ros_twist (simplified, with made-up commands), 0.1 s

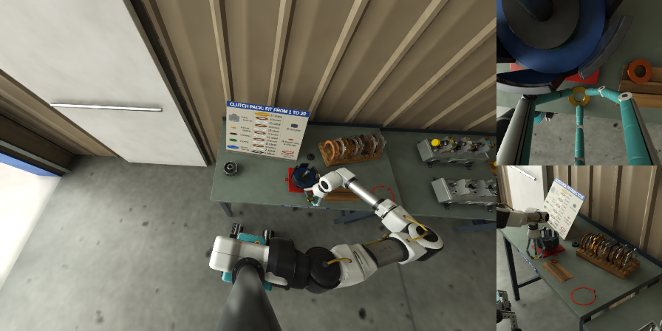R 402 -322 15, 0 0 -100, -26 -97 0, 33, tips 0 -21 199, 19 10 199, -21 14 200. Base. Camera 37 2 1116, 42 9 -90, 20 -98 -1

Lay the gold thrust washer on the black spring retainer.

twist: {linear: {x: 0.001, y: 0.001, z: 0.020}, angular: {x: 0.00, y: 0.00, z: 0.00}}
gripper: {position: 0.018}
thumb: {thumb_x: 0.000, thumb_y: 0.000, thumb_z: 0.000}
index: {index_x: 0.000, index_y: 0.000, index_z: 0.000}
middle: {middle_x: 0.000, middle_y: 0.000, middle_z: 0.000}
cmd_vel: {linear: {x: 0.000, y: 0.000}, angular: {z: 0.00}}
